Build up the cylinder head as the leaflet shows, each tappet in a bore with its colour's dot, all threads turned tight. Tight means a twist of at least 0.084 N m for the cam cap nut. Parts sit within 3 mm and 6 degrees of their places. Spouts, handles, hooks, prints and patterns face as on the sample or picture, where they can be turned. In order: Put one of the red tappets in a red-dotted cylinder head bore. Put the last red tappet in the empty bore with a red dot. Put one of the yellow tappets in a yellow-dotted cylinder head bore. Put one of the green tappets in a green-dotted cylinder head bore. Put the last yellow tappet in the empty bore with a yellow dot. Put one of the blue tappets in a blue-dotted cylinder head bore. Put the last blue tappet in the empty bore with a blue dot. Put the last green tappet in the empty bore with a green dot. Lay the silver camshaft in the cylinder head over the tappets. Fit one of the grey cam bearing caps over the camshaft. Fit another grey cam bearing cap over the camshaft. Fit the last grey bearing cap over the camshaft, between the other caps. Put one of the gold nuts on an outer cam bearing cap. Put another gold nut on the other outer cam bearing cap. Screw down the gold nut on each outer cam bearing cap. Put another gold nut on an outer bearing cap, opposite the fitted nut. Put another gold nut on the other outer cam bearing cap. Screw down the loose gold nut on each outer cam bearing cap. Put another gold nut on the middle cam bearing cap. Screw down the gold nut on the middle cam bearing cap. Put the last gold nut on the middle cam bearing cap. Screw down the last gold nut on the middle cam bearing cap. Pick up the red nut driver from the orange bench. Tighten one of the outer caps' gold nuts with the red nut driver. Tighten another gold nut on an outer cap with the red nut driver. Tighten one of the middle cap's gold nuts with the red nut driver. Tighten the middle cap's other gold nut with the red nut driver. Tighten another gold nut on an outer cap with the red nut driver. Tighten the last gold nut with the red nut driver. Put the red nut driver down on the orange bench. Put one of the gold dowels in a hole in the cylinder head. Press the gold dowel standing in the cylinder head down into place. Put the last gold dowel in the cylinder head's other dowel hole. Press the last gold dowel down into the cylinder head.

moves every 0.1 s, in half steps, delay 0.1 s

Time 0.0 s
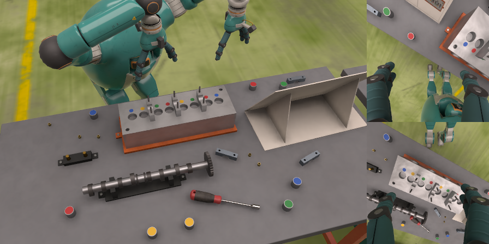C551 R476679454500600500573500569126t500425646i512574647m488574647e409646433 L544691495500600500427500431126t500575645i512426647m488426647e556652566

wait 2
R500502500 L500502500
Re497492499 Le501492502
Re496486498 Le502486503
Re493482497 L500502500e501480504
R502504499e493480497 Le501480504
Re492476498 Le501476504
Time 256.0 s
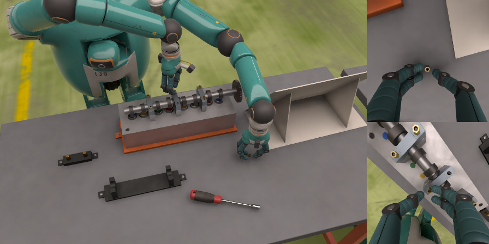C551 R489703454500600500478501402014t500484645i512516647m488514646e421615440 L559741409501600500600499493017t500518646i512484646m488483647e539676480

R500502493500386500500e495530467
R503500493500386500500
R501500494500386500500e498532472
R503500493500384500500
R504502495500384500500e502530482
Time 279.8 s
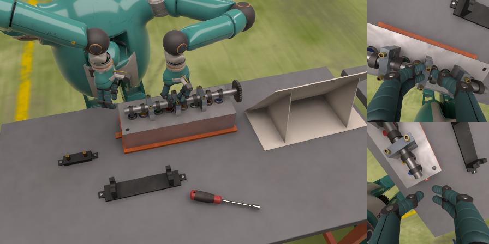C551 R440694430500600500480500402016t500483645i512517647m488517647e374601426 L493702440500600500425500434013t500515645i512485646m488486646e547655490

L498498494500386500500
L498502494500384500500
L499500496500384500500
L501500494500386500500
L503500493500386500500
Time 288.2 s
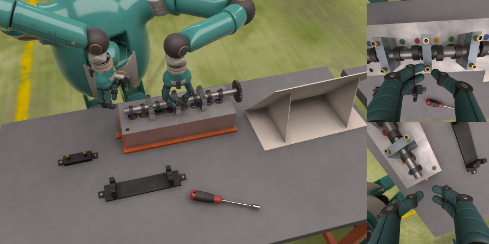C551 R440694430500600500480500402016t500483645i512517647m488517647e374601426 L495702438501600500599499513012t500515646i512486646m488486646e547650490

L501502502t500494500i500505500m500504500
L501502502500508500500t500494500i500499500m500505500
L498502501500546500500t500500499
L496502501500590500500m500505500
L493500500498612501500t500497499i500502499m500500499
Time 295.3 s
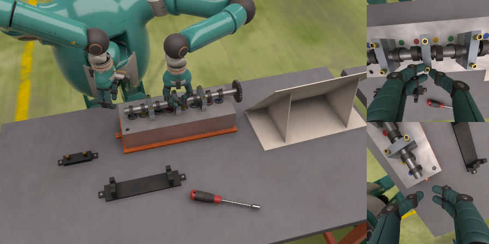C551 R440694431500600500480500402016t500483645i512517647m488517647e374601426 L494703438501600500600499499003t500511645i512488647m488494647e547650490

L494500499498610501500t500492497i500507497m500502498
L494500502498614501500t500490496i500508497m500503497
L495500503500616500500t500492497i500508497
L496500505500616500500i500508497m500502499
L496500505500616500500e501504502
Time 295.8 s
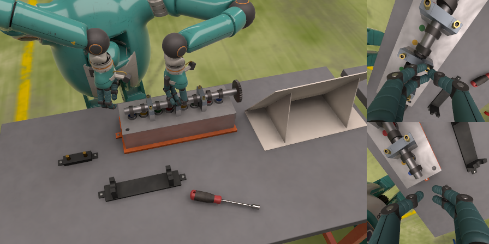C551 R440694430500600500480500402016t500483645i512517647m488517647e374601426 L493703438500600500548500412000t500508645i512490646m488497644e547653489

L497502507500616500500
L500502507500614500500
L502502506499614503500t500497499i500505498m500499501
L502502506501616502500
L505502507500616500500
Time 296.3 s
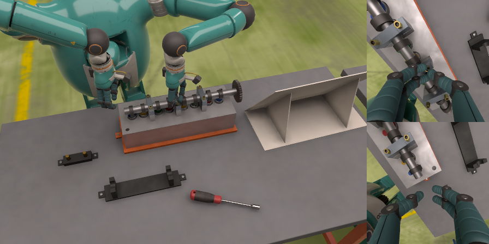C551 R440694430500600500480500402016t500483645i512517647m488517647e374601426 L493702440499600500446500416000t500508645i512490646m488496645e547655490

L506502505498616501500
L505502504498614501500e503502505
L507502503500614500500
L507502503500614500500
L507502500498616501500
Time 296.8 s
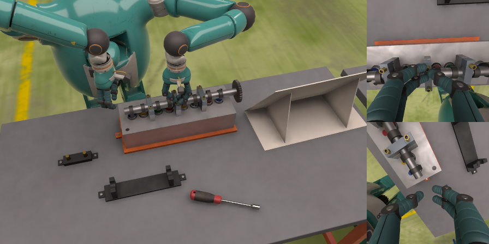C551 R440694430500600500480500402016t500483645i512517647m488517647e374601426 L494702441499600501400499507000t500508645i512490646m488496645e548657491

L507502500498616501500
L506502498500616500500
L505502497500616500500
L504504495500614500500e499502498
L503504493500614500500
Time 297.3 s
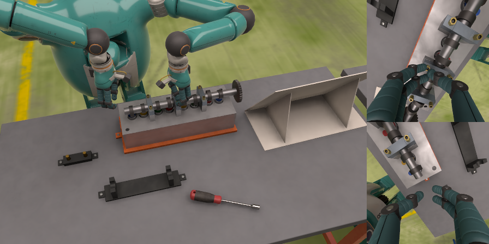C551 R440694430500600500480500402016t500483645i512517647m488517647e374601426 L496703440500600501458499591000t500507645i512490646m488496645e548659490

L501502494498616501500
L500504493498616501500
L498504494500616500500
L498504494500608500500
L498502497500568500500
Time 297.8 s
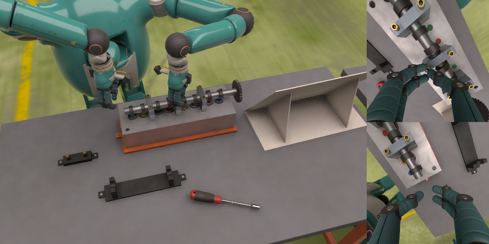C551 R440694430500600500480500402016t500483645i512517647m488517647e374601426 L496702438501600501559499581000t500507645i512490646m488496645e547661489

L500502500500524500500
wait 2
Li500503499
Lt500499500i500501500
Lt500501500i500499500m500499500
Lt500502500i500498500m500497500
Lt500504500i500497500m500496500
Lt500505500i500496500m500495500
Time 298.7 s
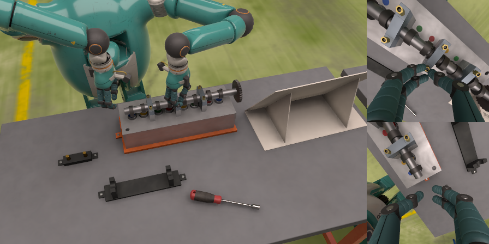C551 R440694430500600500480500402016t500483645i512517647m488517647e374601426 L496703438501600501567499574002t500509645i512488646m488493645e547661489

Lt500508500i500493500m500492501
Li500495500m500492501
Li500499500m500494501
Lt500502501
hold
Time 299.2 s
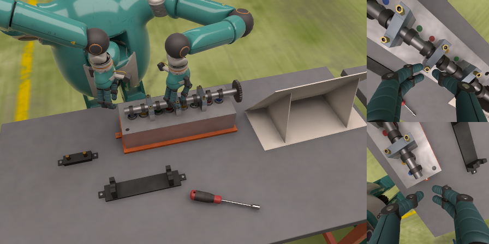C551 R440694430500600500480500402016t500483645i512517647m488517647e374601426 L496703438501600500567499574017t500518645i512483646m488484646e547661489

L499496498
L499490498
L500482500500496500500e500480500
L500476500500488500500e501468504
L500474500500478500500e501464504
L500476500500472500500e499472503
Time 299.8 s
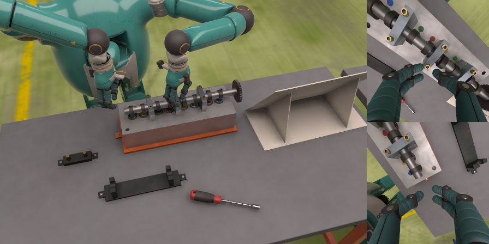C551 R440693430500600500480500402016t500483645i512517647m488517647e374600426 L495698438501600500562499578017t500518646i512484646m488484646e547655489

L500486500500474500500
L500490500500482500500
L500496500500490500500
hold
hold
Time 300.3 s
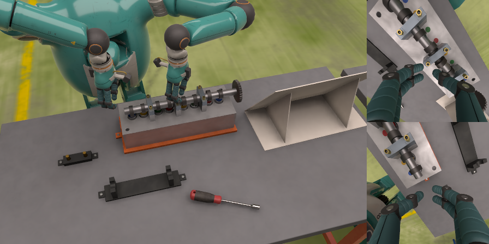C551 R440694430500600500480500402016t500483645i512517647m488517647e374601426 L495695438501600500548499588017t500518646i512484646m488484646e547653489

hold
B500502498
B502506492
B504512483
B506519475
L504502499 B508525468
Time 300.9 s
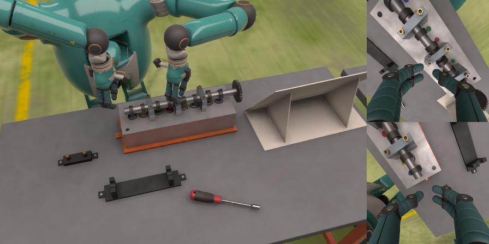C551 R441694430500600500477500403016t500483645i512517647m488517647e375601428 L496695436501600500551499586017t500518646i512484646m488484646e550653484

B510529462
B511532457
B511534455
B511534455
B511533456
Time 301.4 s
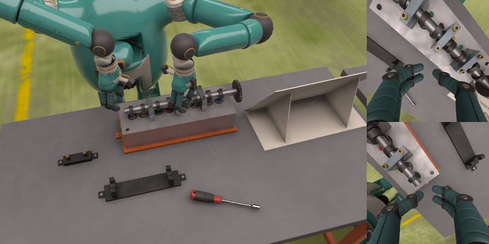C551 R445694428500600500462500407016t500483645i512517647m488517647e380601437 L501695425501600500563499577017t500518646i512484646m488484646e562653464

B510531459
B509527464
B507522471
B506516478
B503510486
